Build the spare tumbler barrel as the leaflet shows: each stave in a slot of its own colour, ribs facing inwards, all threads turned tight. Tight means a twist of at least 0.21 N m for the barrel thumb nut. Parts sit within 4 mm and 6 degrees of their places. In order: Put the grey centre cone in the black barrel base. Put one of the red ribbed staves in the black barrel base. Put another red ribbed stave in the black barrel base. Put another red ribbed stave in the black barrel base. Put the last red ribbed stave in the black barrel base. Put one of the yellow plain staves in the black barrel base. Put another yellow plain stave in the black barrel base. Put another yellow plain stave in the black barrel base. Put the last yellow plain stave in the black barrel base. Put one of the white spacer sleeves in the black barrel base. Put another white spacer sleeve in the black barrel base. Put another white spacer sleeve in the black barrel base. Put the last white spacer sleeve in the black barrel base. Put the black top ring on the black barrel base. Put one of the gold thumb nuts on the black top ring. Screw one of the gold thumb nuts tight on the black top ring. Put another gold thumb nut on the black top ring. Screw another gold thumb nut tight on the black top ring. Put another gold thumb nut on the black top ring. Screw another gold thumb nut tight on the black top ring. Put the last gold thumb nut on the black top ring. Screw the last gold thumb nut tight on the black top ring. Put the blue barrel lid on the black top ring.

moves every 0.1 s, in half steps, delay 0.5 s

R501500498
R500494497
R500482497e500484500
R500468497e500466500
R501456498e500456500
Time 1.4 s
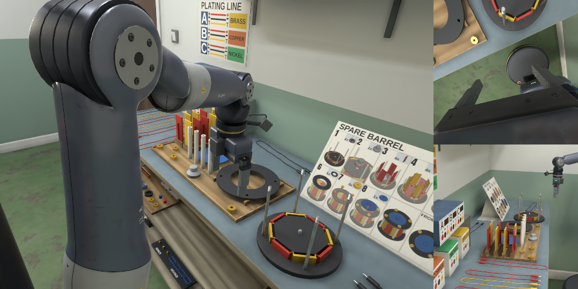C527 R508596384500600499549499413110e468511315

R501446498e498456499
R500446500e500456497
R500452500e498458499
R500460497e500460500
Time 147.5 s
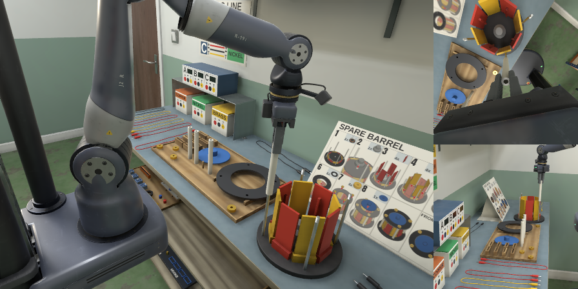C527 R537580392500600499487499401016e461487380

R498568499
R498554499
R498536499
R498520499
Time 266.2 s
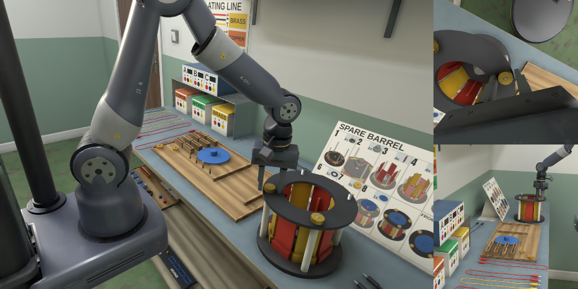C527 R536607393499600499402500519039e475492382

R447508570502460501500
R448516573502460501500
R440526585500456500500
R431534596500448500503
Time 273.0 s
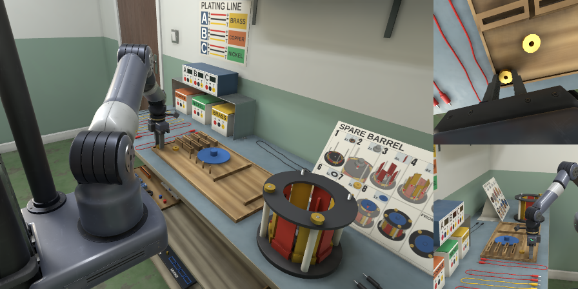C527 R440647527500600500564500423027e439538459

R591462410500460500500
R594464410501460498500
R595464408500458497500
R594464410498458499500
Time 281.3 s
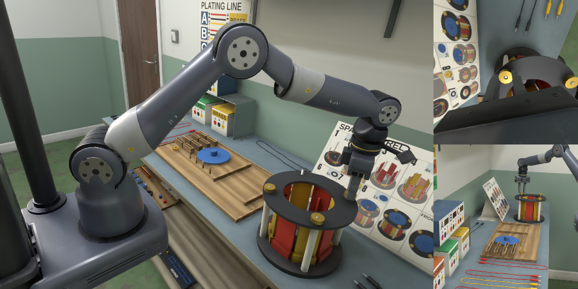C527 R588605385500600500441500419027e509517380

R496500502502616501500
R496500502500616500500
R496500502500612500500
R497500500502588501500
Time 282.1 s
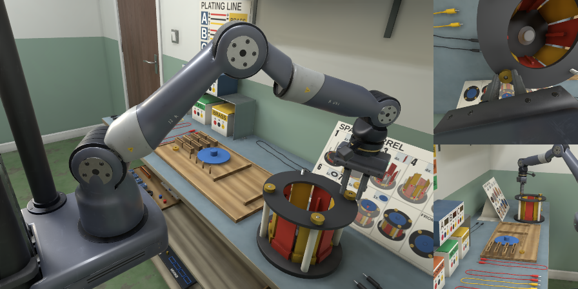C527 R588606385500600499430501571027e508517380

R498498499500492500500
R498502499500452500500
R498506499500412500500
R498504499500394500500
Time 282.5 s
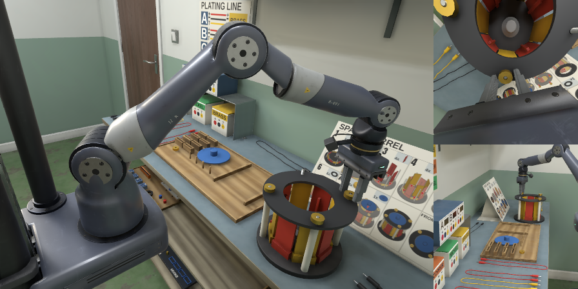C527 R587606385500600499470500595036e509517380

R498500499500388500500
R498498499500388500500
R498498499500390500500
R498498499500390500500
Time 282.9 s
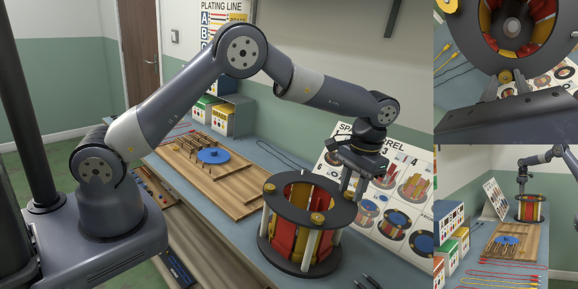C527 R587606385500600499457500590036e509517380

R497498500500390500500
R497498500500388500500
R498498499500390500500
R498500499500390500500
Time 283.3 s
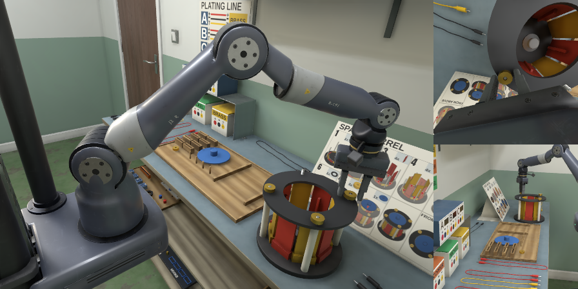C527 R587607385499600499405500531036e509517380

R498500499500390500500
R497498500500390500500
R497498500500390500500
R498498499500390500500
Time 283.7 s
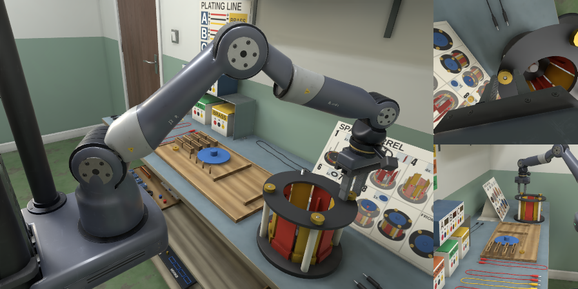C527 R587607385500600499413499450036e509517380

R498498499500388500500
R498498499500388500500
R497498500500390500500
R498500499500390500500
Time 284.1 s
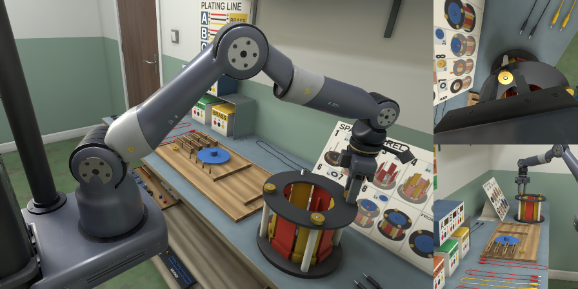C527 R587607385500600500478499402036e509517380

R498500499498390499500
R498498499498390499500
R497496500500390500500
R497498500500388500500
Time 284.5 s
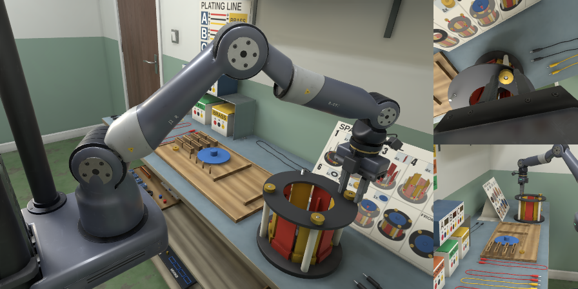C527 R587607385500600500557500418036e509517380

R498500499500390500500
R498498499500388500500
R498498499500394500500
R498498499501418498500
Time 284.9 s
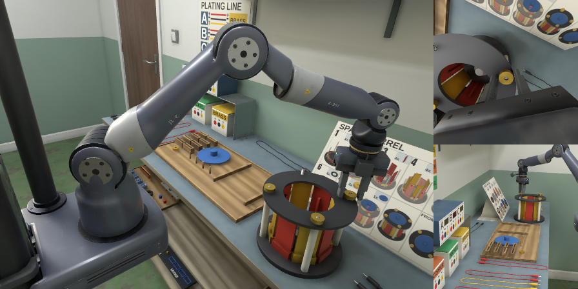C527 R587607385500600499599500487036e509517380

R498498499501446498464
R498498499500472500500
hold
hold
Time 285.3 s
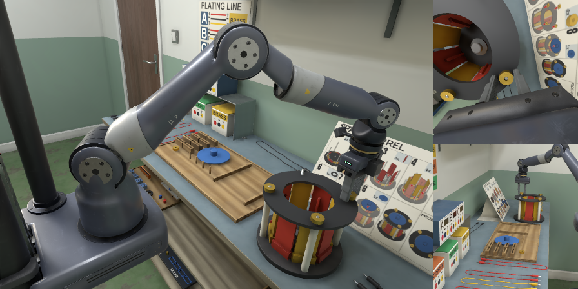C527 R587607385499600500576501565036e509518380

hold
hold
hold
hold
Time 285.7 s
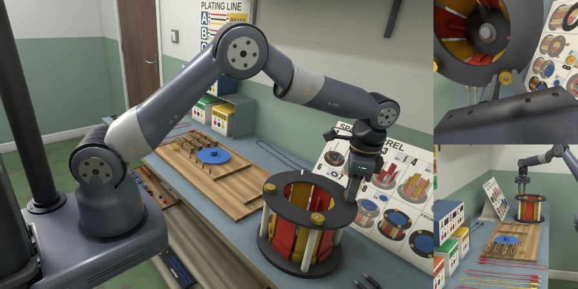C527 R587607385500600500541500591027e509517380

hold
R497500498
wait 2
R497500498500546500500
R497500498500592500500
R497500498500610500500
R497500498500612500500
R497500498500612500500
R497500498500612500500
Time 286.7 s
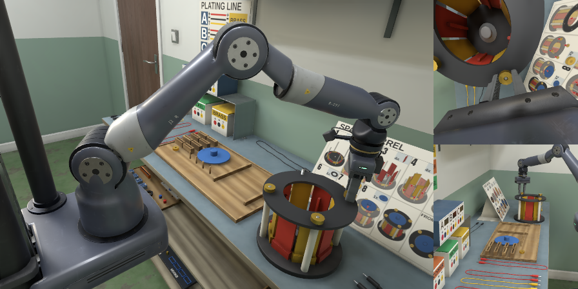C527 R587607385500600500544500590027e509517380

R497500498500612500500
R495500497500612500500
R495500497500614500500
R495500497502614501500
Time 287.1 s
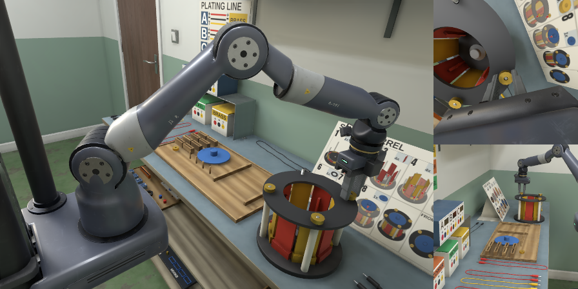C527 R588607386500600500595500530027e509517380

R494500498502612501500
R494500498500612500500
R494500498502612501500
R494500498502612501500
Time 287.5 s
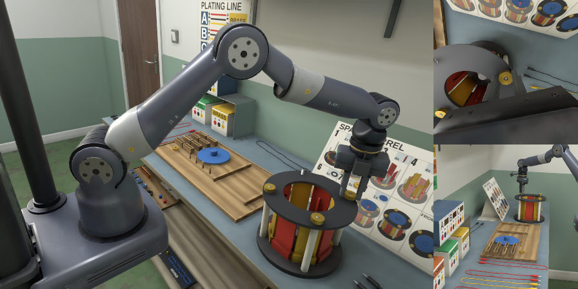C527 R588607385500600500587500450027e509517380

R494500498502612501500
R494500498502612501500
R494500498502612501500
R494500501502612501500
